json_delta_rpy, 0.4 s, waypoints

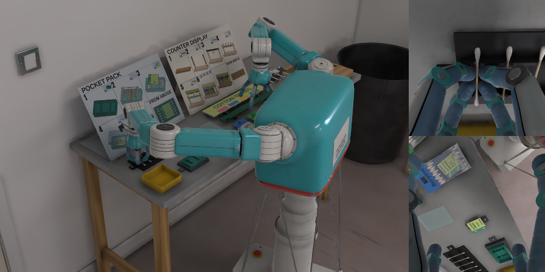R 241 -110 990, 0 0 -100, 0 100 0, 126, tips 0 -73 123, 72 0 123, 0 72 123, -72 0 123. L 564 255 819, 1 -1 -100, 49 -87 1, 10, tips 0 12 123, 11 0 123, 0 -12 123, -11 0 123. Base. Camera -425 1617 2000, 39 -75 -54, -89 -46 0

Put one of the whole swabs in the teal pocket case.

{"right": {"position": {"x": 0.3, "y": 0.0, "z": -0.1}}, "left": {"position": {"x": 0.4, "y": -0.1, "z": -0.5}, "rotation": {"roll": 0.0, "pitch": 0.0, "yaw": -0.1}, "grip": 0.03, "thumb": {"thumb_x": 0.0, "thumb_y": -2.0, "thumb_z": -1.0}, "index": {"index_x": -3.3, "index_y": 0.0, "index_z": -1.0}, "middle": {"middle_x": 0.0, "middle_y": 4.0, "middle_z": -1.0}, "ring": {"ring_x": 3.9, "ring_y": 0.0, "ring_z": -1.0}}}
